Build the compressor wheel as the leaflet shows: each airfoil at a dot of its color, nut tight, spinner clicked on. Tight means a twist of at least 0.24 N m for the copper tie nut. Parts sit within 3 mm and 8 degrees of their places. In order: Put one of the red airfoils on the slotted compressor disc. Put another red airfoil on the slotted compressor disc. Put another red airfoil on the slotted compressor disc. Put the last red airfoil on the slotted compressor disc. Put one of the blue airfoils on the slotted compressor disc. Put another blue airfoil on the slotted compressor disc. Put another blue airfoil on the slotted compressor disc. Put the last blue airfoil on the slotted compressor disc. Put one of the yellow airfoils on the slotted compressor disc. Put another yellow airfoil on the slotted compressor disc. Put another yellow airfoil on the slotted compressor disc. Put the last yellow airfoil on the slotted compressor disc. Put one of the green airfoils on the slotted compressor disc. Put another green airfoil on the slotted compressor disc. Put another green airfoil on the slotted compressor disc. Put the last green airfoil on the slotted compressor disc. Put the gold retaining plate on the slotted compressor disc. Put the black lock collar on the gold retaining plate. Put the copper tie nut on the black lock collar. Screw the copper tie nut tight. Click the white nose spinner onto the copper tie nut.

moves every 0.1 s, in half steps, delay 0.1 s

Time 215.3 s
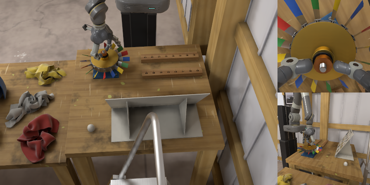C550 R451770541501600500552500586037t500468658i530595675m500529660r470599675e481616582

Rt500501500i500521488r500520486
R500500500500490500500i500514490r500514489
R498500500500450500500i500512491r500509493
R498500500500408500500i500508493r500505496
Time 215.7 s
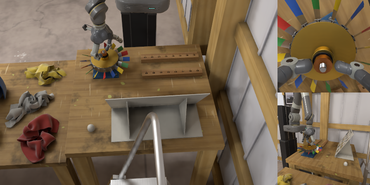C550 R451770541501600500544500590037t500468657i530617663m500529660r470620661e480616583

R498500500500394500500i500506495r500503498
R500500500500392500500
R500500500500392500500r500501499
R498500500500392500500e471500516
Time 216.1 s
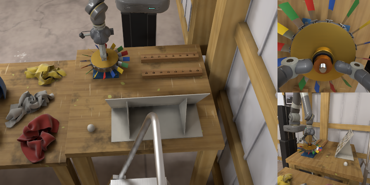C550 R451770541500600501465499594037t500468657i530624657m500529660r470624658e475616585

R498500500500392500500
R498500500500392500500
R502500498500392498500
R502500498500392498500
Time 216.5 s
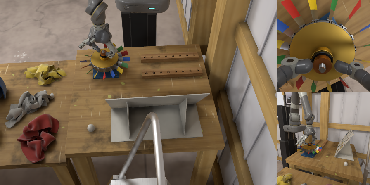C550 R451770541499600500407499536037t500468657i530624657m500529660r470625657e470616588

R498500500500392500500
R500500500500392500500e471502516
R502500500500392498500
R500500500500392498500
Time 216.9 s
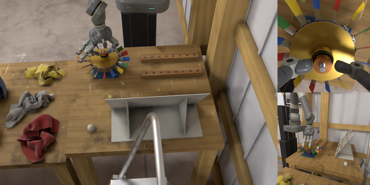C550 R451770541499600500411500454037t500468657i530624657m500529660r470625657e464617591

R500500500500392500500
R502500500500392500500
R502500500500394500500
R500500500500394500500e466510517
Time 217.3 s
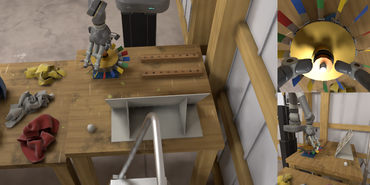C550 R451770541500600500476500403037t500468657i530624657m500529660r470625657e458618594

R500500500500392500500
R500500500500392500500
R500500500500392500500
R500500500500392500500
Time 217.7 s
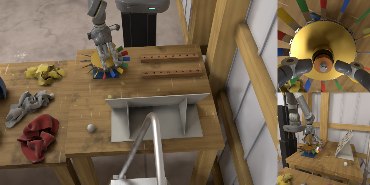C550 R451770541500600499556500417037t500468657i530624657m500529660r470625657e451620598

R502500502500392500500
R502500502502394500500e462516517
R500500500502396500500
R498500500500396500500
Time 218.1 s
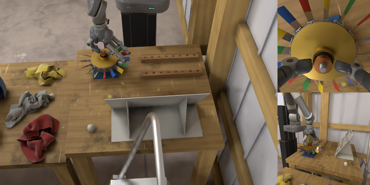C550 R451770541500600500600500496037t500468657i530624657m500529660r470625657e443623602

R500500500500396500500
R502500502500398500500
R500500500500400500500
R498502500500400500500e467522515
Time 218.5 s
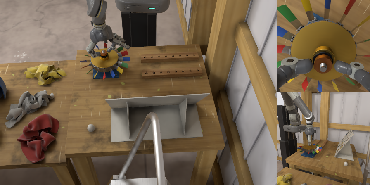C550 R451770541500600500579500562037t500468657i530624657m500529660r470625657e437627605

R498500500500402500500
R500500502500402500500e456534522
R500500500500424500500t500505501m500495500
R498500500500466500500
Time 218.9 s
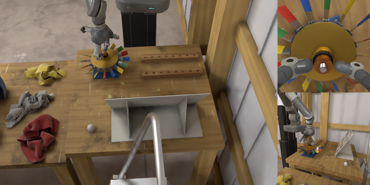C550 R451770541500600500515500599037t500468657i530624657m500529660r470625657e429633609

Rt500505500m500495500
Rt500499500m500495500
Rt500501499m500495498r500499500
Rt500508496i500496504m500485493r500496503
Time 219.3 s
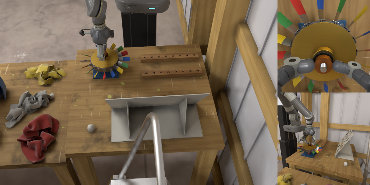C550 R451770541500600500508500600030t500471658i530624657m500524661r470624657e429633609

Rt500515492i500493506m500478487r500493506
Rt500516492i500492506m500476486r500492506
R502500500500522500500t500517492i500492506m500475486r500492506
R502498500500562500500i500492506r500492506e525480488
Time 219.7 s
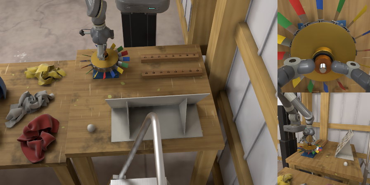C550 R451770541500600500515500599026t500473657i530616664m500523659r470615664e429633609

R502498500500590500500i500492505r500492505e540470481
R502498500500600500500i500492505r500492505
R502498498500602500500i500492505r500492505
R502500498500602500500i500492505r500492505
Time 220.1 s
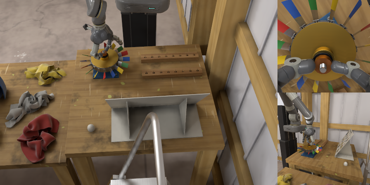C550 R451770541500600500571500571026t500473657i530608669m500523659r470607669e437627605

R502500498500602500500i500492505r500492505
R502498498500604500500i500492504r500491504
R500498498500606500500e529486484
R500498498500606500500
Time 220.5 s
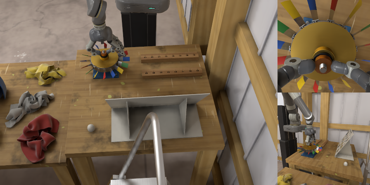C550 R451770541500600500600500498026t500473657i530598675m500523659r470597675e444623601

R500498498500606500500i500497501r500498501
R500498498500606500500
R498498498500606500500
R498498498500606500500e525492486
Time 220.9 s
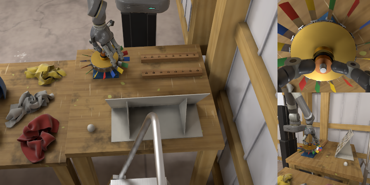C550 R452770541500600500566500425026t500473657i530595676m500523660r470595676e452620597

R498498498500606500500
R498498500500608500500
R498498500500608500500
R498498500500606500500
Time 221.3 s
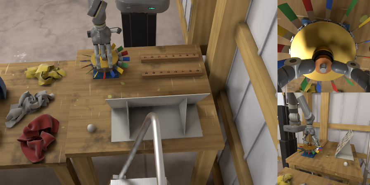C550 R451770541500600500479500402026t500473657i530595676m500523660r470594676e458618594

R498498500500606500500
R498498500500606500500
R498498502500606500500e521496492
R498498502500608500500
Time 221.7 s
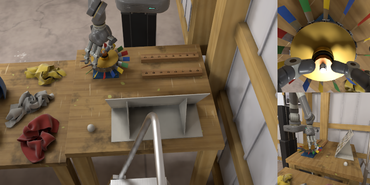C550 R451770541500600500419500441026t500473657i530595676m500523660r470594676e464617591

R498498502500608500500
R498498502500606500500
R500498502500606502500
R500498502500606502500
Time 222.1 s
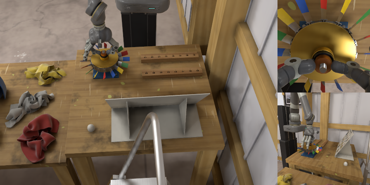C550 R451770541500600500402500520026t500473657i530595676m500523660r470594676e470616588

R500498502500606500500e519498494
R500498502500606500500
R500498502500596500500
R500498502500556502500
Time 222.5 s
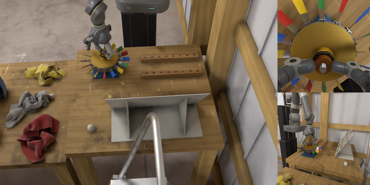C550 R451770541500600500448500585026t500473657i530595676m500523660r470594676e474616586

hold
R500498502500502500500
hold
hold
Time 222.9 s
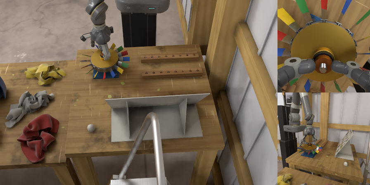C550 R451770541500600500461500592026t500473657i530595676m500523660r470594676e475616585

R500498502502532500500
R502498502502560500500
R502498502500544500500
hold
